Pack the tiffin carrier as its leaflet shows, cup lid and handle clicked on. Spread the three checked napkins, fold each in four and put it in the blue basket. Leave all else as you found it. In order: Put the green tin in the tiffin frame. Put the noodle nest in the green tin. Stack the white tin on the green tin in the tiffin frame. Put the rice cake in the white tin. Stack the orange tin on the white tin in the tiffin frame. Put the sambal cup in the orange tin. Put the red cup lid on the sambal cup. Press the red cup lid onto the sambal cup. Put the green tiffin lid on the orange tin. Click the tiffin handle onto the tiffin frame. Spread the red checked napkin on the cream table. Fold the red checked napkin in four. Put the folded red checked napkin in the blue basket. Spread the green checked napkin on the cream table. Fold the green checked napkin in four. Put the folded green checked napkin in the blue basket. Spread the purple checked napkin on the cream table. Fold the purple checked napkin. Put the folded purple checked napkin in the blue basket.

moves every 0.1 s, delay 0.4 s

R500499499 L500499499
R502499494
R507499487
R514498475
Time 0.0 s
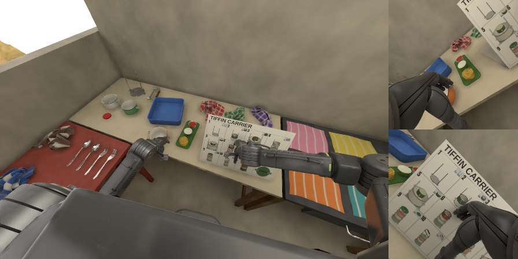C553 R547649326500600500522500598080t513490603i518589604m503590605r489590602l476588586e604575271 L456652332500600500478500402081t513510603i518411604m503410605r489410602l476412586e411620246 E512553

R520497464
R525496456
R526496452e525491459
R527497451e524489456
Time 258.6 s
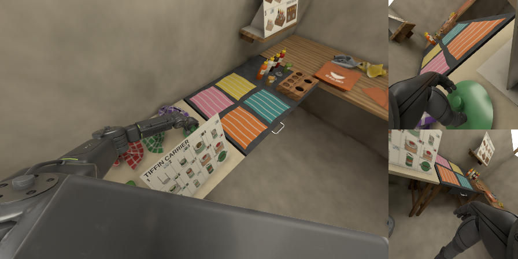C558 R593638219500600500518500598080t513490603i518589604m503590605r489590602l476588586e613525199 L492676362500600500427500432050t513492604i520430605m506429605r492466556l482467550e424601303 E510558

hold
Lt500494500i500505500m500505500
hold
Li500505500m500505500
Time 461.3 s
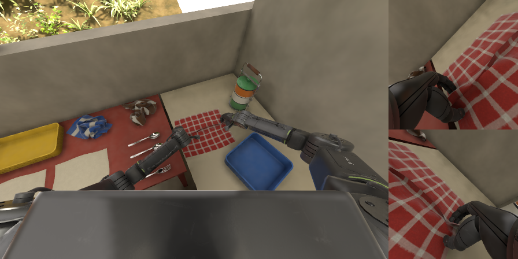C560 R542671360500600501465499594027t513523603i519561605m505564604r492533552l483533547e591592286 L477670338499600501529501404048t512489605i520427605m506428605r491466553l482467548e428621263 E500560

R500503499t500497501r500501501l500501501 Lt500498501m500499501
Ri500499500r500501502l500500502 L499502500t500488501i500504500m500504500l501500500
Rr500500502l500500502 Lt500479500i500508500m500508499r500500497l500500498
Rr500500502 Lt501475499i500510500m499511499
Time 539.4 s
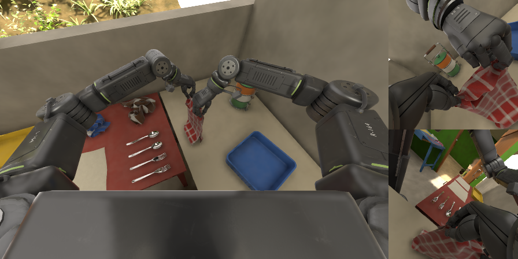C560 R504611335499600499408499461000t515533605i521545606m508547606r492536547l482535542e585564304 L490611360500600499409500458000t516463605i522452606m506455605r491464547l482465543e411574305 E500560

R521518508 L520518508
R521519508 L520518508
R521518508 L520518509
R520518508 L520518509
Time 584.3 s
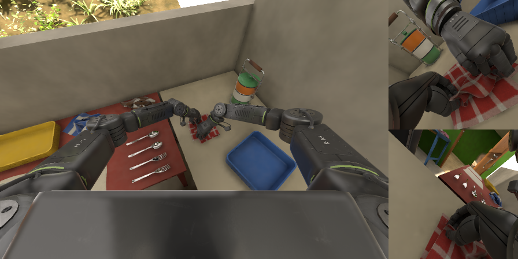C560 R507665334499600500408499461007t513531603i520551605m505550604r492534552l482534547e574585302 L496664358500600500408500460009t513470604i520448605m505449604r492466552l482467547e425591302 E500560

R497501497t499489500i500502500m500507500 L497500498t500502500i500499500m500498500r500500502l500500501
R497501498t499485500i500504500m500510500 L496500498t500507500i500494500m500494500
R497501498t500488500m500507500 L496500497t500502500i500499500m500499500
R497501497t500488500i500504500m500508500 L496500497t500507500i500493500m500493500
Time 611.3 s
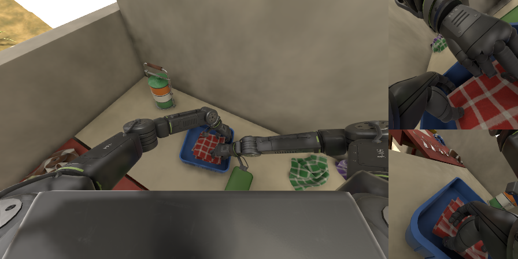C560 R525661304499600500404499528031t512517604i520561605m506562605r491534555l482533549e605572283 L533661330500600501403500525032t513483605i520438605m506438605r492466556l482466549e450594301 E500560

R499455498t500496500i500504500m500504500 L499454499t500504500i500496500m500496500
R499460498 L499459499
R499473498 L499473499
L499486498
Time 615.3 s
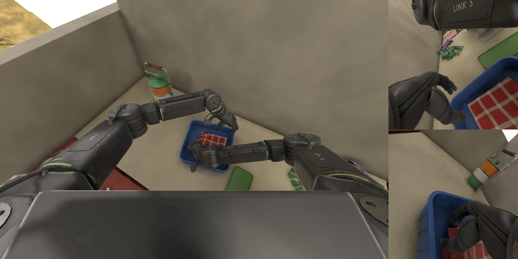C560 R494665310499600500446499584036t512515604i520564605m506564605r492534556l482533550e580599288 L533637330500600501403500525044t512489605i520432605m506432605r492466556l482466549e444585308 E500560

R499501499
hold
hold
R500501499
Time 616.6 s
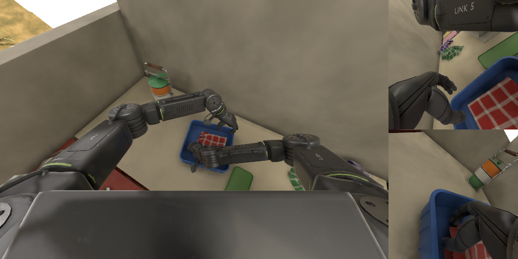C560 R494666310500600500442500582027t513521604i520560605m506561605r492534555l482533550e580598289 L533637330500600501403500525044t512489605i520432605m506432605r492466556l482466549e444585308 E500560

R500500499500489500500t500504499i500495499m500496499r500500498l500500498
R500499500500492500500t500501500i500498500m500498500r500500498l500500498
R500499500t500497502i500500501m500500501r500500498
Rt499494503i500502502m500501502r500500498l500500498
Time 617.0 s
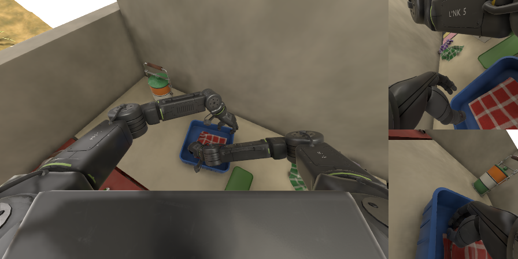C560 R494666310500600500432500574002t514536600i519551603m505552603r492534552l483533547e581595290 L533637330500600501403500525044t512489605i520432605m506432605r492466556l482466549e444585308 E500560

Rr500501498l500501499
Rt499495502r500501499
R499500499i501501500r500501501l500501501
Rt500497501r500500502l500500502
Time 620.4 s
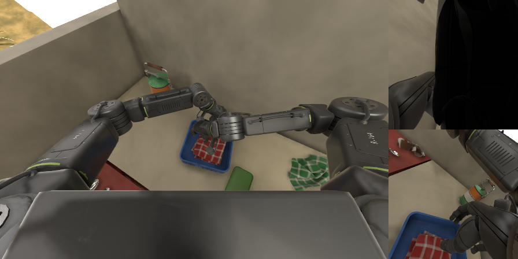C560 R504620314500600500427500569047t513509605i520570606m505570605r492534555l482533550e598564295 L521630336500600500400500496050t512492605i520430605m506429605r492466556l482466549e428581308 E500560

R544466516500504499500 L475485509500482500500
R545467516500504499500 L476486507500483500500e480492496
R547470513500507499500 L478487505500483500500e482492496
R550473509500510500500 L478488504500482500500
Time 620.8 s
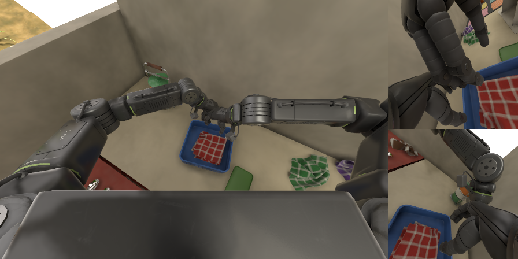C560 R519608320499600500430500572050t513508605i520571605m505571605r492534555l482533550e609555284 L512624340500600500403500475050t512492605i520430605m506429605r492466556l482466549e419579307 E500560

R552477505500512500500 L478488504500482500500
R554480502500514500500 L478488503500482500500
R555482501500515499500 L478488503500482500500
R555482501500516499500 L477488504500482500500
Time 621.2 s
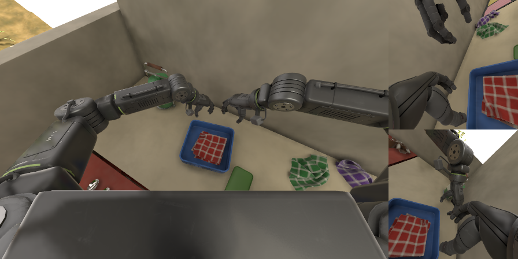C560 R534598325500600500435500576050t513508605i520571605m505571605r492534555l482533550e617550271 L504620343500600500410500456050t512492605i520430605m506429605r492466556l482466549e413577305 E500560

R555482501500516499500 L478488504500482500500
R554482501500515500500 L478488504500483501500
R546485500500513500500 L481490503500485501500
R536488500500510500500 L485492502500488500500
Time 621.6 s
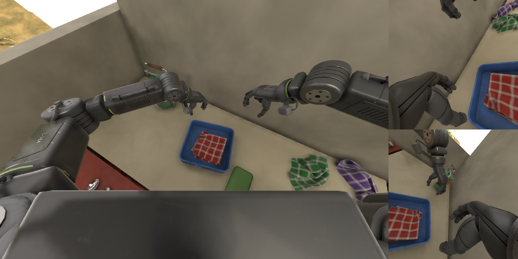C560 R553591326500600500448500585050t513508605i520571605m505571605r492534555l482533550e622549255 L497616345500600500421500438050t512492605i520430605m506429605r492466556l482466549e407576303 E500560

R521492500500506499500 L491495501500493500500
hold
R502498499
hold
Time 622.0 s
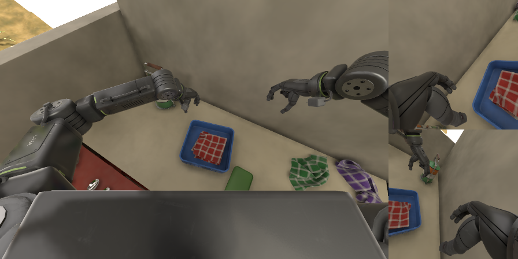C560 R570586327499600500463499593050t513508605i520571605m505571605r492534555l482533550e624548244 L490613346500600500435500424050t512492605i520430605m506429605r492466556l482466549e404575302 E500560

hold
hold
hold
hold
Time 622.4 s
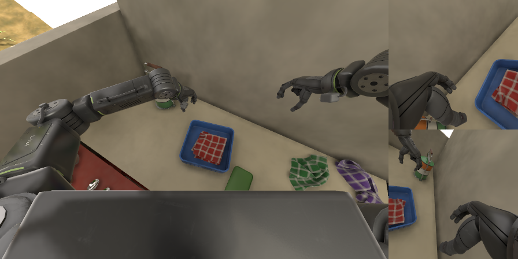C560 R574584327500600500466500594050t513508605i520571605m505571605r492534555l482533550e624548243 L489612347500600500438500422050t512492605i520430605m506429605r492466556l482466549e403575301 E500560

R498500499
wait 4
B500499494
B501496484
B501493471
L501499499 B501491460
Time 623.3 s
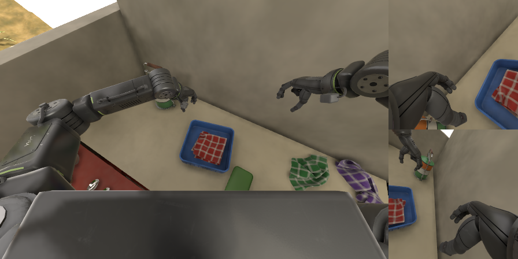C560 R574584327500600500466500594050t513508605i520571605m505571605r492534555l482533550e624548243 L489612347500600500438500422050t512492605i520430605m506429605r492466556l482466549e403575301 E500560

B501489450
B501486442
B501484434
B501483428
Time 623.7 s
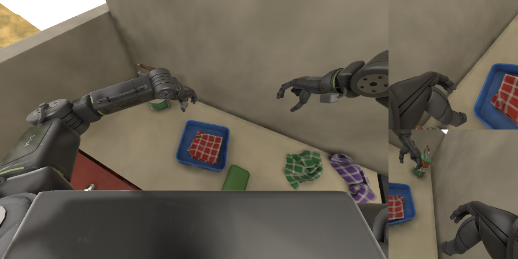C560 R574584327500600500466500594050t513508605i520571605m505571605r492534555l482533550e624548243 L489612347500600500438500422050t512492605i520430605m506429605r492466556l482466549e404575301 E500560

B502483423
B502482421
B501482421
B501482422
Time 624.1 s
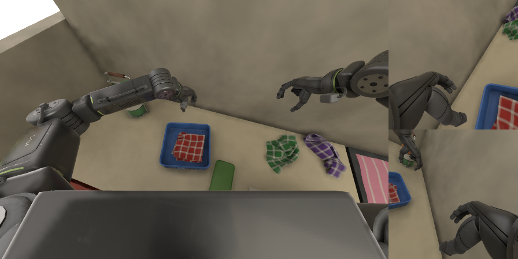C560 R574584327500600500466500594050t513508605i520571605m505571605r492534555l482533550e624548243 L489612347500600500438500422050t512492605i520430605m506429605r492466556l482466549e404575301 E500560

B501483425
B501484430
B501485437
B502487445
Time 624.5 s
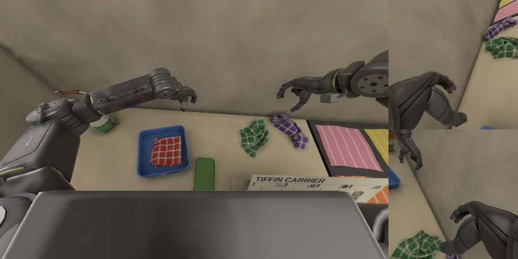C560 R574585327500600500466500594050t513508605i520571605m505571605r492534555l482533550e624548243 L488612347500600500438500422050t512492605i520430605m506429605r492466556l482466549e403575301 E500560

B502490455
B501492465
B500495477
B500497489
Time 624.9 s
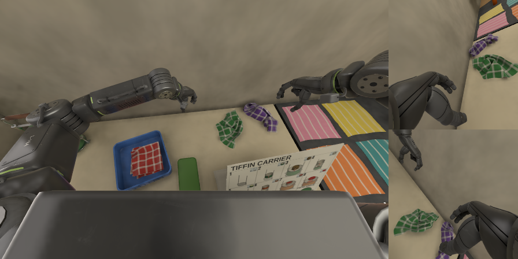C560 R574585327500600500466500594050t513508605i520571605m505571605r492534555l482533550e623548243 L488612347500600500438500422050t512492605i520430605m506429605r492466556l482466549e403575301 E500560

hold
hold
hold
R499499499
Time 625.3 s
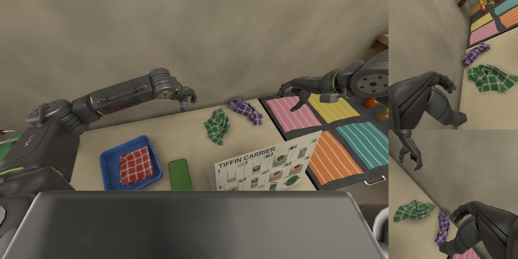C560 R574585327500600500466500594050t513508605i520571605m505571605r492534555l482533550e623548243 L488612347500600500438500422050t512492605i520430605m506429605r492466556l482466549e403575301 E500560

hold
hold
hold
hold
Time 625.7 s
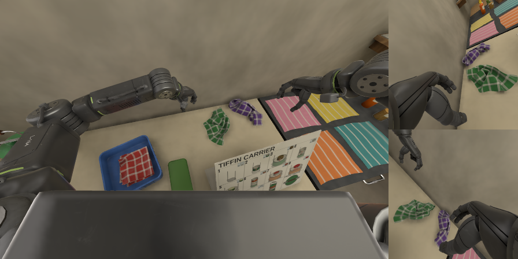C560 R574584327500600500466500594050t513508605i520571605m505571605r492534555l482533550e624548243 L489612347500600500438500422050t512492605i520430605m506429605r492466556l482466549e404575301 E500560

L503504497500498500500t500497500i500503500m500503500l501501501
L509510494500495500500t501495500
L516518491500492500500t500498500i500502500
L522525488500489500500t500495500i500503500m500503500
L525528487501488500500t500501500i500501500m500501500e525519504
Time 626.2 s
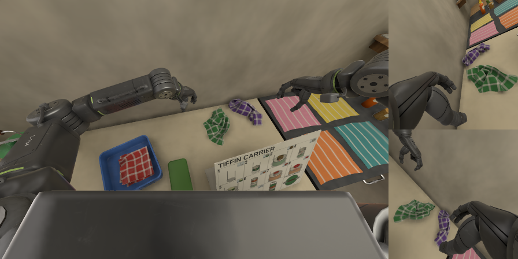C560 R574584327500600500466500594050t513508605i520571605m505571605r492534555l482533550e624548243 L489612347500600500438500422050t512492605i520430605m506429605r492466556l482466549e404575302 E500560

L527530486501487500500t500501500e527513507
L526530486501487500500i500499500e528509508
L526530485500487500500e530504510
L526529485500486499500e532501511
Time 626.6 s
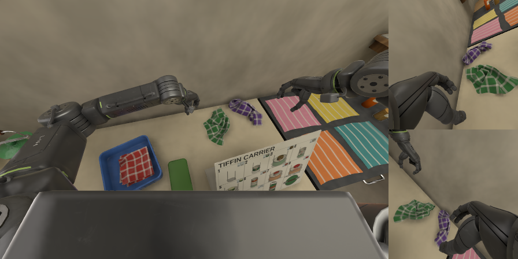C560 R574584327500600500466500594050t513508605i520571605m505571605r492534555l482533550e624548243 L494618344500600499446499416042t513487605i520433605m506433605r492466556l483467550e410581303 E500560

L527529486500486499500e535497512
L527529486501486500500e538496512
L527529487500487500500e541497510
L528528489500486500500e544501506
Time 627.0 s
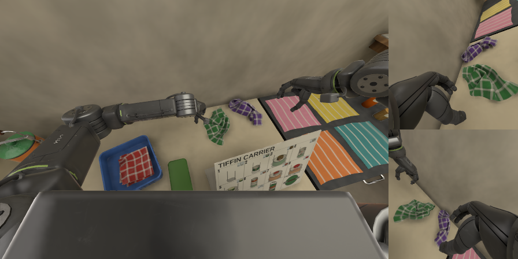C560 R574584327500600500466500594050t513508605i520571605m505571605r492534555l482533550e624548243 L503629340500600500459500409044t512489605i520433605m506433605r492466556l483467550e420583306 E500560

L530527492500485500500e548501504
L531526493501484500500e552503501
L532525494501483500500e552508495
L532524494501483500500e552511490
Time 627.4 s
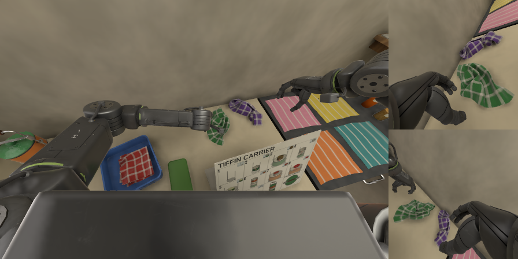C560 R574584327500600500466500594050t513508605i520571605m505571605r492534555l482533550e624548243 L513639335500600500474500403044t512489605i520433605m506433605r492466556l483467550e433582309 E500560

L532525494501484499500e551513485
L527528495501486500500e543519480
L520530496500490499500e533526476
L511528497500494500500e520529475
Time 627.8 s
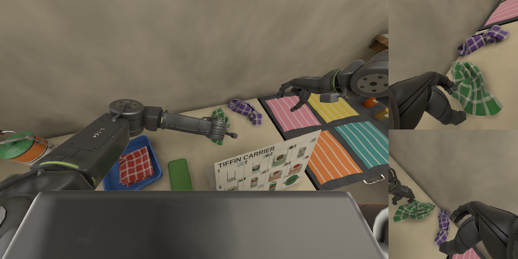C560 R574584327500600500466500594050t513508605i520571605m505571605r492534555l482533550e623548243 L523648334500600500493500400044t512489605i520433605m506433605r492466556l483467550e450584308 E500560

L504524498e511525478
L500516498
hold
hold
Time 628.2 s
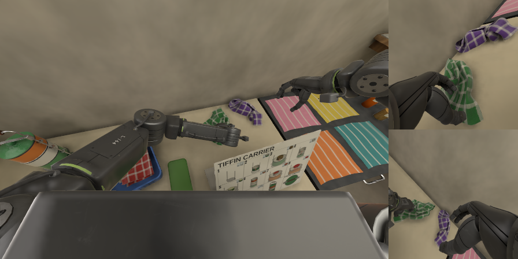C560 R573584327500600500466500594050t513508605i520571605m505571605r492534555l482533550e623548244 L532657332500600500508500400044t512489605i520433605m506433605r492466556l483467550e462591301 E500560

L499500499
hold
hold
L498503500
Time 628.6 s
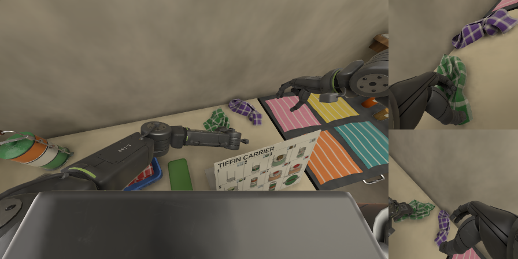C560 R573584327500600500466500594050t513508605i520571605m505571605r492534555l482533550e623548244 L533663332500600500510500400044t512489605i520433605m506433605r492466556l483467550e463596297 E500560

L498506501e502506494
L498509501e502509492
L499509501e503509491
hold
hold
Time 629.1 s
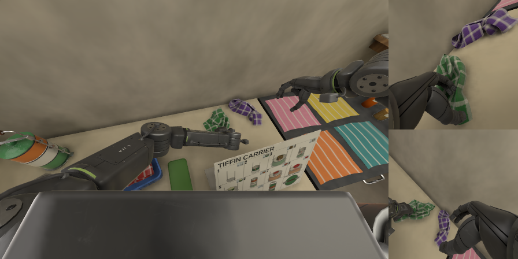C560 R573584327500600500466500594050t513508605i520571605m505571605r492534555l482533550e623548244 L533664332500600500510500400044t512489605i520433605m506433605r492466556l483467550e463596297 E500560

hold
hold
hold
hold
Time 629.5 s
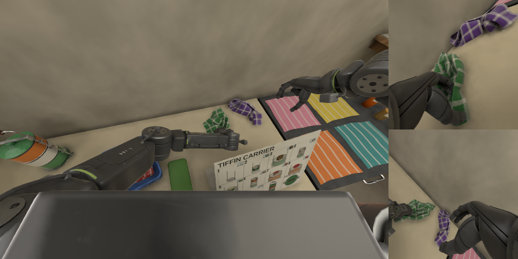C560 R573584327500600500466500594050t513508605i520571605m505571605r492534555l482533550e623548244 L533666333500600500509500400044t512489605i520433605m506433605r492466556l483467550e463598295 E500560

L499501499
hold
L499502499
L499503499
Lm500499500
L499502499
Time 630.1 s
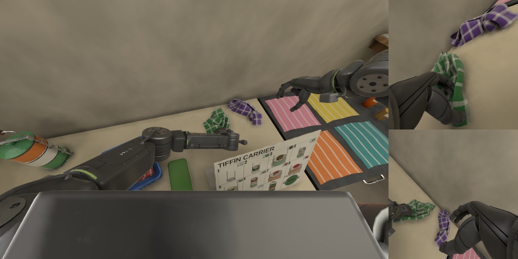C560 R573584327500600500466500594050t513508605i520571605m505571605r492534555l482533550e623548244 L533667333500600500510500400044t512489605i520433605m506433605r492466556l483467550e464599295 E500560

hold
hold
hold
Lt501500500m499499500
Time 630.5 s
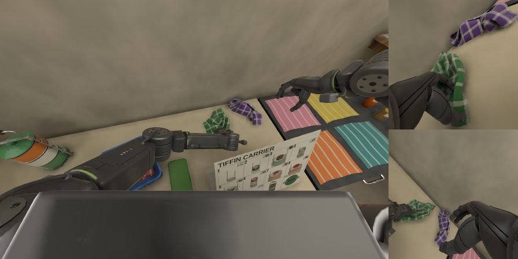C560 R574584327500600500466500594050t513508605i520571605m505571605r492534555l482533550e624548244 L533667333500600500509500400044t512489604i520433605m506433605r492466556l483467550e464599295 E500560

L498501499
Lt501497500i500501500m500501500
Lt501490499i500505500m500505500r500500498l500500499
L499502499t501483497i499508499m500508498l500500498
Lt501481497i499510499m500509498r500500497
Lt501485497i499510499m500508498l501500498
Lt501493499r500500498l501500498
L498501499t500495499i500507499m500505500r500500498
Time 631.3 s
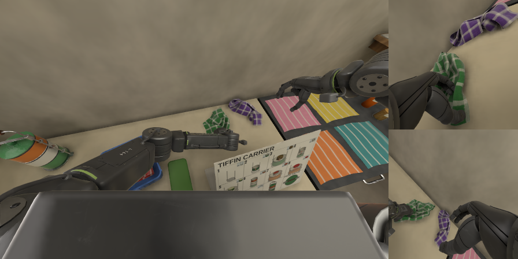C560 R573584327500600500466500594050t513508605i520571605m505571605r492534555l482533550e623548244 L533667333500600500509500400033t513481604i520436605m505437605r492466554l482467549e464599295 E500560

Lt500500501i500503500m500503501r500500498l500500498
L498501499t500497500i500504500m500504501r500500498l500500498
L499501499t500500501r500500498
L499502499t500501501r500500498l500500498
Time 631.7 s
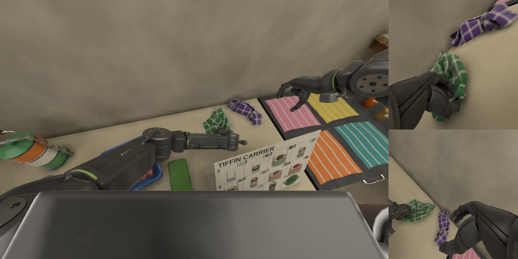C560 R573584327500600500466500594050t513508605i520571605m505571605r492534555l482533550e623548244 L533667333500600501510501400010t514467601i519445604m505445603r492466552l483467547e464599294 E500560

Lt499504501r500499498l500499499
Lt499504501i501500501m500500501r500499499
Lt499504501i501499501m500499501r499499501l500499501
hold
Lt500504501i501497501m500498501r500500502l500500501
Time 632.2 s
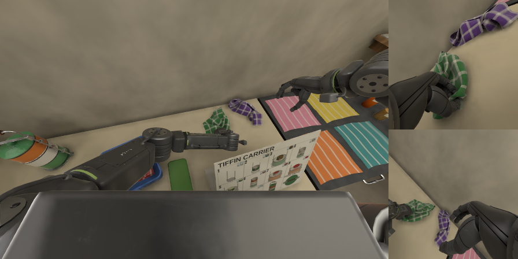C560 R573584327500600500466500594050t513508605i520571605m505571605r492534555l482533550e624548244 L533667333500600501510501400008t513469603i519449604m505449604r492466549l482466544e464599294 E500560

Lt500502501m500499501r500501506l500501505
Lt500496499i500501500m500502499r500500504l500501504
Lt501489497i499504499m500506498r500499500l500500501
Lt501487496i499505499m500507498r500500498l501500498
Lt501490496i499505499m500505498r500500498l501499498
Lt501492497i500504499m500504499r500500498l501499498
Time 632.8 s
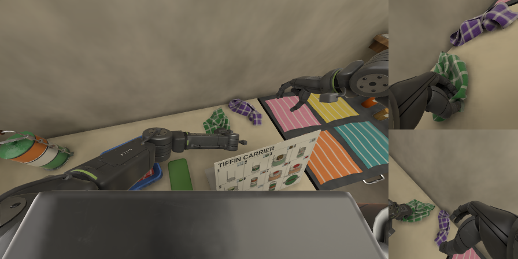C560 R574584327500600500466500594050t513508605i520571605m505571605r492534555l482533550e624548244 L533667333500600501509501400009t513470603i520449604m505448604r492466553l482467548e464599295 E500560

Lt501491497i500505499m500505498r500500498l500500498
Lr500500498l500500498
Lt501491496i499505499r500500498l500500498
Lt501490496m499506498r500499498
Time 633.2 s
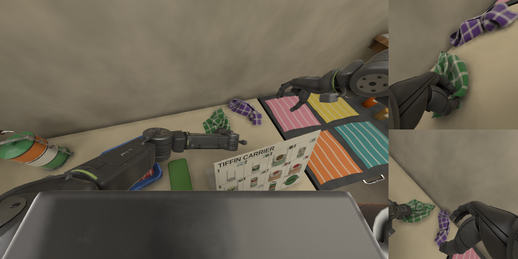C560 R573584327500600500466500594050t513508605i520571605m505571605r492534555l482533550e623548244 L533667333500600501509501400000t514464602i519452604m505452604r492466551l482466546e464599294 E500560

Li499506498r500499498l500499498
hold
Lm500506497r500499499
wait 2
R499497499 L498499498
R499491499e500492500 L498493498e501492499
R499481499e500482500 L499483499e501483499
R498472499e500475500 L499473499e501475500
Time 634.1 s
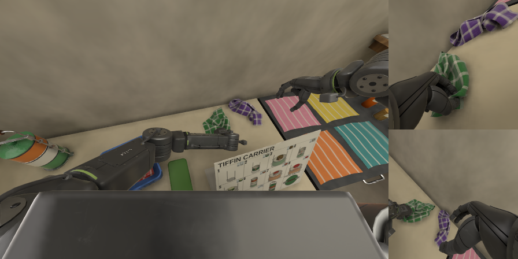C560 R573584327500600500466500594050t513508605i520571605m505571605r492534555l482533550e623548244 L533667333500600501509501400000t514464602i519452604m505453604r492464547l482465543e464599294 E500560

R498468498e500473501 L499468499e500472501
R498468498e500473501 L499468499e500472501
R499472499e500473501 L499472499e501473500
R499479499e500474500 L499479499e504475498
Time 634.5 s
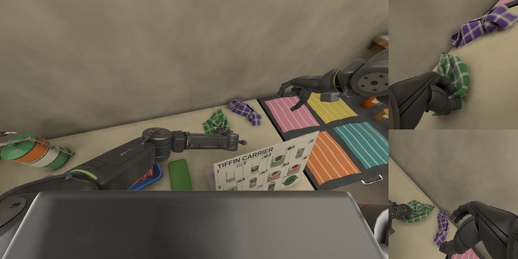C560 R573584327500600500466500594050t513508605i520571605m505571605r492534555l482533550e623548243 L532667333500600500509500400000t514464602i519452604m505453604r492464547l482465543e463599294 E500560

Le504483497
hold
hold
hold
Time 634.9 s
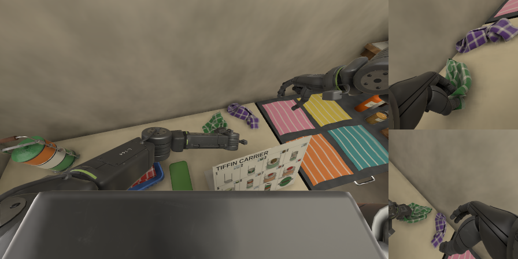C560 R573583327500600500466500594050t513508605i520571605m505571605r492534555l482533550e623548244 L533666333500600500509500400000t514464602i519452604m505453604r492464547l482465543e463599295 E500560

hold
R499499499
hold
hold
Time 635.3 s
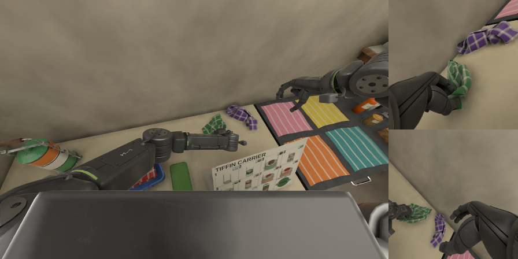C560 R573585327500600500466500594050t513508605i520571605m505571605r492534555l482533550e623548243 L532668333500600500509500400000t514464602i519452604m505453604r492464547l482465543e464599294 E500560

L494498497500502500500
L488497495500506499500e481508500
L478496492500511499500e464514499
L470495490500515499500e453515498
L465494489500518500500e447509501
L463493488500519500500e446501504
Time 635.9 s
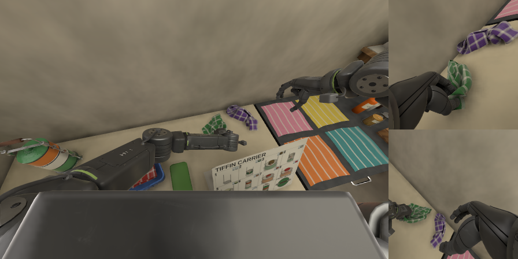C560 R573585327500600500466500594050t513508605i520571605m505571605r492534555l482533550e623548243 L532668333500600500508500400000t514464602i519452604m505453604r492464547l482465543e461600294 E500560

L463493487500520500500e447495506
L463493487500520500500
L462494488500520500500
L462496489499519500500
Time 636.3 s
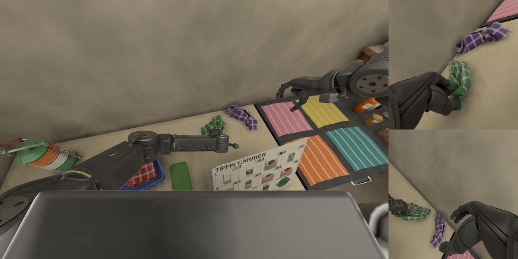C560 R573584327500600500466500594050t513508605i520571605m505571605r492534555l482533550e623548243 L523666330500600500491500400000t513464602i519452604m505453604r492464547l482465543e445603295 E500560

L461498490499519500500
L461499491499519500500e455482500
L461500492500519500500e457480499
L461500492500518500500e459478498
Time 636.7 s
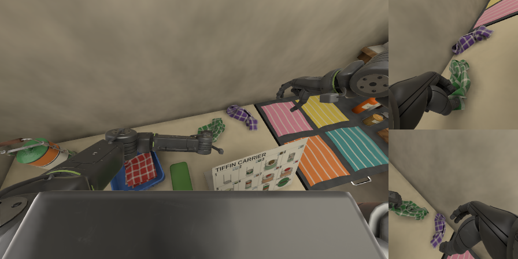C560 R574585327500600500466500594050t513508605i520571605m505571605r492534555l482533550e623548243 L510664326500600501469501405000t513464602i519452604m505453604r492464547l482465543e427600296 E500560

L461501492499518500500
L461500492499518500500
L460501492500518500500
L461501492500519500500
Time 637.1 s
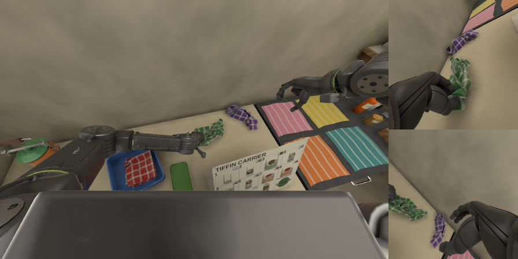C560 R574584327500600500466500594050t513508605i520571605m505571605r492534555l482533550e624548243 L498664323500600500448500414000t513464602i519452604m505453604r492464547l482465543e412594295 E500560

L461501493500519500500
L461500493499518500500
L466500493499516500500
L472500494499513499500e486477500
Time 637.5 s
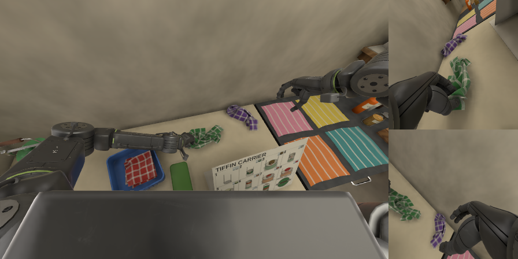C560 R574584327500600500466500594050t513508605i520571605m505571605r492534555l482533550e624548243 L485664321500600500432500427000t513464602i519452604m505453604r492464547l482465543e400586293 E500560

L482500496500508499500e493484502
L491500498500504500500e497491502
Le500496502
hold
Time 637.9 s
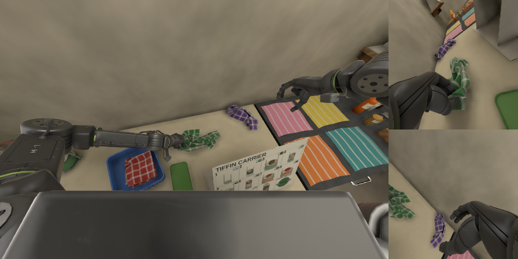C560 R574584327500600500466500594050t513508605i520571605m505571605r492534555l482533550e624548243 L473664319500600500418500443000t513464602i519452604m505453604r492464547l482465543e392578291 E500560

hold
hold
R491502502500502500500i500499500m500499500 L498499499
R481506506500505500500t500503500i500495500m500495500 L497499498
